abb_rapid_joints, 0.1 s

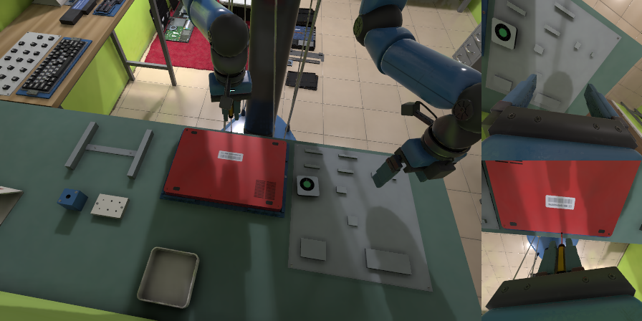R joints -28 -7 114 0 -107 -167, 348 -70 118, 0 0 -100, 27 -96 0, 18. L joints 17 11 97 0 -108 0, 480 339 136, 0 0 -100, -30 95 0, 94. Torso joints 787. Base. Camera 794 19 633, -51 -7 -86, -16 99 2
T_ROB_R: MoveAbsJ [-28.4,-7.3,114.5,0.1,-107.1,-167.3], vmax, fine, tool0;
T_ROB_R: g_MoveTo 17.6;
T_ROB_L: MoveAbsJ [17.2,10.7,97.0,0.0,-107.6,0.2], vmax, fine, tool0;
T_ROB_L: g_MoveTo 94.0;
Set_torso [787.1];
Set_base [0.0,0.0,0.0];

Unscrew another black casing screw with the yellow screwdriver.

T_ROB_R: MoveAbsJ [-27.5,-7.2,114.3,0.1,-107.1,-165.9], vmax, fine, tool0;
T_ROB_R: g_MoveTo 0.0;
Set_base [0.1,-0.2,0.0];
